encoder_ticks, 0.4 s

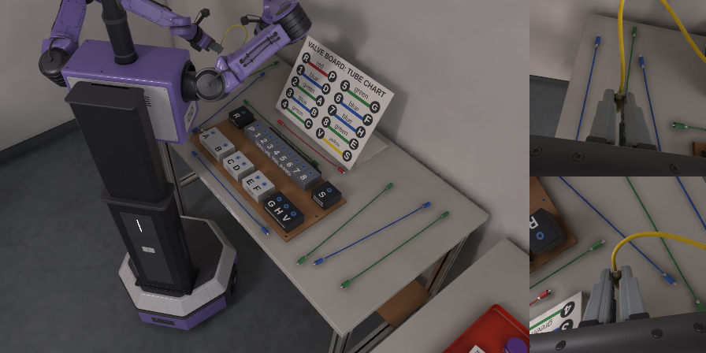R joints 144 49 21 101 119 80 -124, 470 -291 992, -15 30 -94, 89 45 1, 11. L joints 120 6 59 103 56 40 64, 507 -129 991, 51 -45 -73, -67 -74 -1, 11. Torso joints 754. Base. Camera -996 -626 2045, 64 14 -76, 19 -98 -2
3690,2608,2290,3195,3404,2956,641,11,3410,2122,2719,3224,2690,2507,2780,11,754,0,0,2048

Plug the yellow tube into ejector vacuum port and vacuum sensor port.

3711,2631,2272,3217,3410,2962,643,0,3396,2127,2717,3235,2597,2499,2856,0,754,0,0,2048
